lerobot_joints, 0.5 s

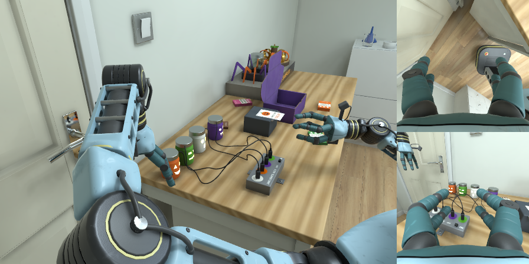R joints 48 44 -36 99 -55 41 -146, 563 -62 159, 33 94 3, 94 -33 2, 48, tips 19 -32 131, 19 32 131, -19 32 131, -19 -32 131. L joints 11 125 6 95 -53 102 -82, 363 439 192, 0 0 -100, 0 -100 0, 112, tips 19 66 131, 19 -66 131, -19 -66 131, -19 66 131. Torso joints 479. Base. Camera -151 411 576, 86 -18 -47, -21 -98 -2
{"right_j1.pos": 48.2, "right_j2.pos": 43.8, "right_j3.pos": -36.3, "right_j4.pos": 98.9, "right_j5.pos": -54.8, "right_j6.pos": 40.6, "right_j7.pos": -146.0, "right_grip.pos": 43, "right_thumb_x.pos": 19.0, "right_thumb_y.pos": -32.1, "right_thumb_z.pos": 130.6, "right_index_x.pos": 18.6, "right_index_y.pos": 31.8, "right_index_z.pos": 131.0, "right_middle_x.pos": -18.6, "right_middle_y.pos": 32.4, "right_middle_z.pos": 130.8, "right_ring_x.pos": -18.6, "right_ring_y.pos": -32.1, "right_ring_z.pos": 131.0, "left_j1.pos": 10.9, "left_j2.pos": 125.5, "left_j3.pos": 6.0, "left_j4.pos": 95.5, "left_j5.pos": -52.6, "left_j6.pos": 102.4, "left_j7.pos": -81.8, "left_grip.pos": 100, "left_thumb_x.pos": 18.6, "left_thumb_y.pos": 66.1, "left_thumb_z.pos": 131.0, "left_index_x.pos": 18.6, "left_index_y.pos": -66.1, "left_index_z.pos": 131.0, "left_middle_x.pos": -18.6, "left_middle_y.pos": -66.1, "left_middle_z.pos": 131.0, "left_ring_x.pos": -18.6, "left_ring_y.pos": 66.1, "left_ring_z.pos": 131.0, "t1.pos": 478.6, "forward.pos": 0.0, "left.pos": 0.0, "turn_left.pos": 0.0}

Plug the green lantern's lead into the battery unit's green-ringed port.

{"done": true}
